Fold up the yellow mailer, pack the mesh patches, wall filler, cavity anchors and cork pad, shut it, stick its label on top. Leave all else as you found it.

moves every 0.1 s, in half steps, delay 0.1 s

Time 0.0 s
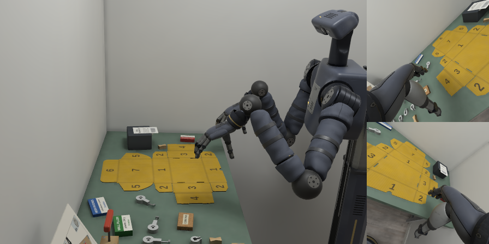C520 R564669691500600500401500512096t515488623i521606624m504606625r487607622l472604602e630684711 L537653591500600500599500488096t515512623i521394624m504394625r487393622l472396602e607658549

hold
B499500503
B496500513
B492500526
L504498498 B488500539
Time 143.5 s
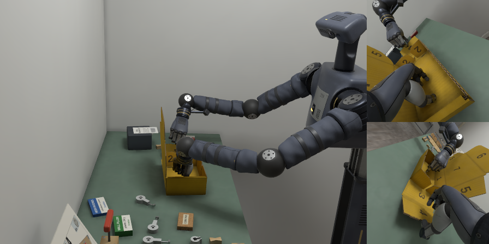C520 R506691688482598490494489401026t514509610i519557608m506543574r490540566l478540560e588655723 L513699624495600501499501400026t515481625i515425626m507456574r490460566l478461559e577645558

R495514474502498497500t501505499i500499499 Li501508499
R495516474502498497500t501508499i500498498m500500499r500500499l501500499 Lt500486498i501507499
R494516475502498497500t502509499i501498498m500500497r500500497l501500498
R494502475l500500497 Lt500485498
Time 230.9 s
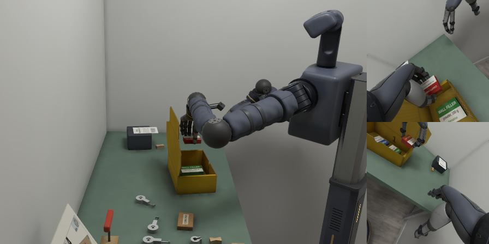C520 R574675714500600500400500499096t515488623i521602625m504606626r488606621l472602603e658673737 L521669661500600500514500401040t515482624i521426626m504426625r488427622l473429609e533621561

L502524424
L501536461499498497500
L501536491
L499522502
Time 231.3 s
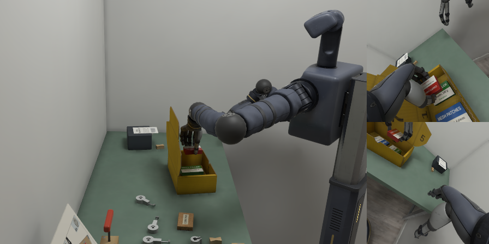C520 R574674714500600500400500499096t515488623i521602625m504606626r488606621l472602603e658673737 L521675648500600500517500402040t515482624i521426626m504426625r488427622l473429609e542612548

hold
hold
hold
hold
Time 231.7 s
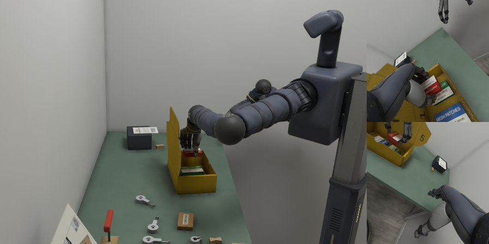C520 R574675714500600500400500499096t515488623i521602625m504606626r488606621l472602603e658673737 L521676648501600500517500402040t515482624i521426626m504426625r488427622l473429609e542613548

hold
hold
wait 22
L501502498
L501522498499500502500
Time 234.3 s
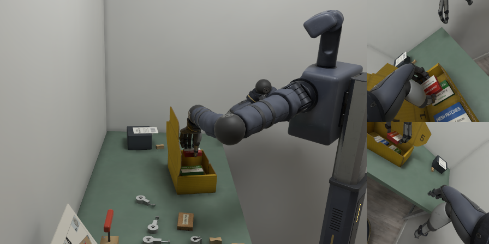C520 R574675714500600500400500499096t515488623i521602625m504606626r488606621l472602603e658673737 L521676648501600500517500402040t515482624i521426626m504426625r488427622l473429609e542613548

L504546498
L503560499
L500560500
L500548500
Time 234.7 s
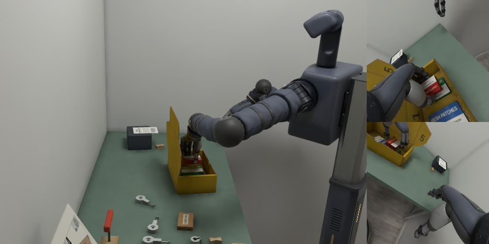C520 R574675714500600500400500499096t515488623i521602625m504606626r488606621l472602603e658673737 L521686648500600500517500402040t515482624i521426626m504426625r488427622l473429609e541615549

L501534498
L501516498
L500504500
hold
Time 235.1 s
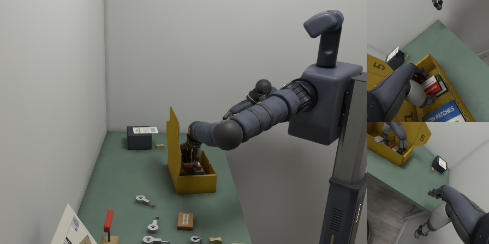C520 R574675714500600500400500499096t515488623i521602625m504606626r488606621l472602603e658673737 L521692648500600500517500402040t515482624i521426626m504426625r488427622l473429609e541618550

hold
Lt499494499i500504499m501502499r500501500
Lt500499500i500501500m500501500r500501500
Lt500501500i500499500m500499500r500499500l500498500
Lt500502500i500497500m499497500r500497500l500497500
Lt500503500i500496500m500496500r500496500l500496500
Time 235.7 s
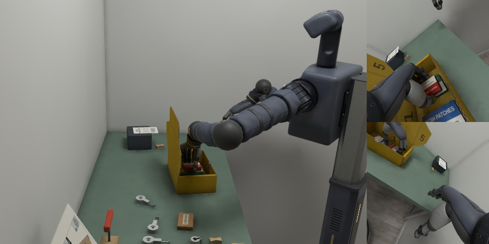C520 R574675714500600500400500499096t515488623i521602625m504606626r488606621l472602603e658673737 L521692648500600500517500402043t515483625i522426626m504426625r488426622l473429609e541618550

Ll500497500
Lt500501500i500498500r500497500l500494500
Ll500493500
Lt500499500l500495500
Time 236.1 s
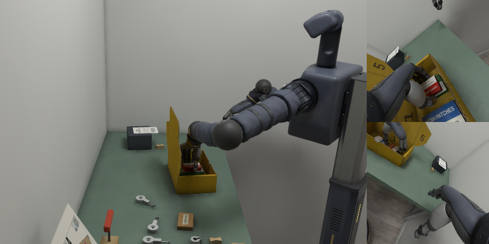C520 R574675714500600500400500499096t515488623i521602625m504606626r488606621l472602603e658673737 L521692648500600500517500402049t515486624i522422626m504422625r488422622l473424609e541618550

hold
hold
L500474500t500503500i499497500m500497500r500497500l500497500
L500444500t500507500i499493500m500492500r500492500l501495500
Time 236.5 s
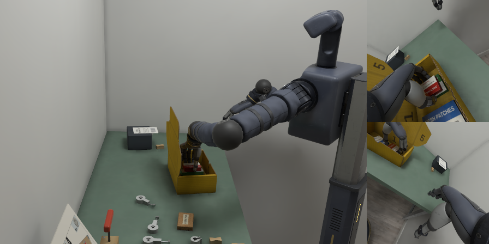C520 R574675714500600500400500499096t515488623i521602625m504606626r488606621l472602603e658673737 L521692648500600499517499402048t515485624i522422626m504422625r488421622l473419609e541618550

L500420500t500507500
L501410498500498500500
L499402490500494500500l499498500
L499400478500490500500l499497500
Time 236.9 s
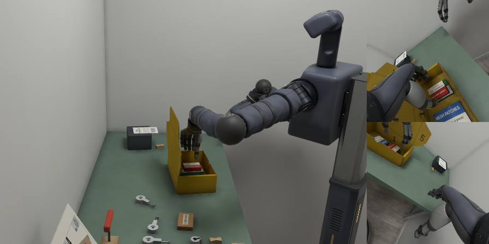C520 R574675714500600500400500499096t515488623i521602625m504606626r488606621l472602603e658673737 L521675647499600500519500402062t515492625i521415626m504414625r487413622l473414609e542613548

L497396470500488500500
L498394466500486500500
L497394463500484500500
L497396463500482500500e533472476
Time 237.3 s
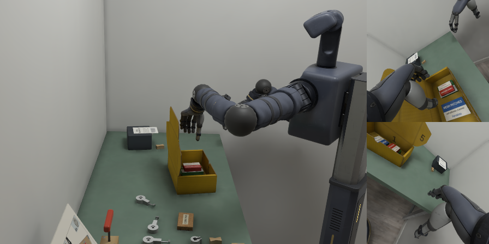C520 R574675714500600500400500499096t515488623i521602625m504606626r488606621l472602603e658673737 L521652641499600500528500404063t515492624i521415626m504414625r488413622l472411609e548603542

L497396463501484498500e529488480
L497396463499484497500e521494485
L496398457498482499500
L494402452500478500500
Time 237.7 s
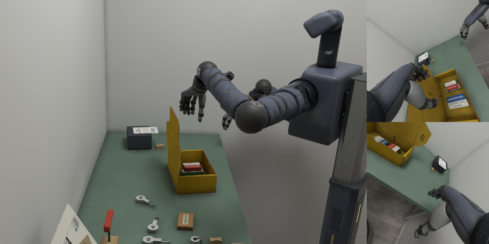C520 R574675714500600500400500499096t515488623i521602625m504606626r488606621l472602603e658673737 L520630632499600500540500408063t515492624i521415626m504414625r487413622l472411609e555598537

L495412439500474500500
L492428425498468499500
L493448416500464500500
L492468413500462500500
